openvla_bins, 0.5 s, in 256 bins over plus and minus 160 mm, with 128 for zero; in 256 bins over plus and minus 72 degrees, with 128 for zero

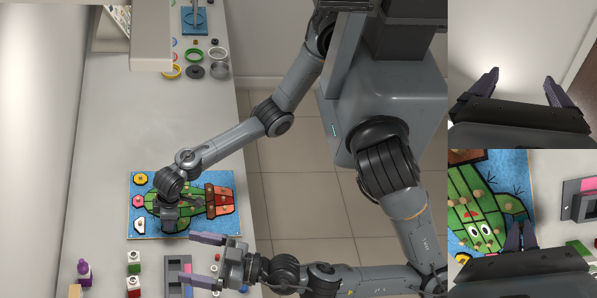R -167 227 1683, -8 65 76, 9 76 -64, 11. L -75 233 1211, -98 -17 8, -18 74 -65, 94. Base. Camera 1470, 8 -65 -75

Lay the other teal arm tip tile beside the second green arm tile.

128 133 135 128 129 129 0 128 128 128 128 128 128 255 128 128 128
